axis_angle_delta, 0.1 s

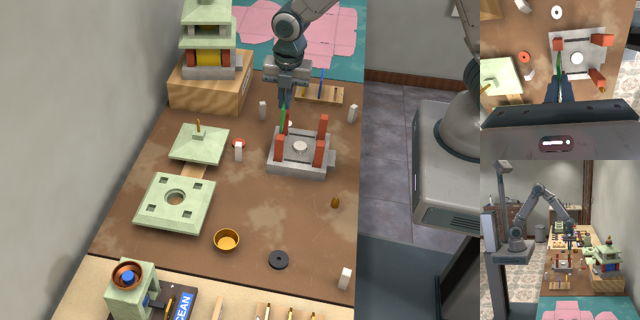R 503 -4 182, 0 0 -100, -100 -5 0, 5. Base. Camera 383 860 873, 18 -67 -72, -96 -26 0

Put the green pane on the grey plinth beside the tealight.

position: 0.0 0.0 -4.7; rotation: 0.60 -0.80 -0.01 0.3; gripper: 0.0
base: 0.0 0.0 0.0
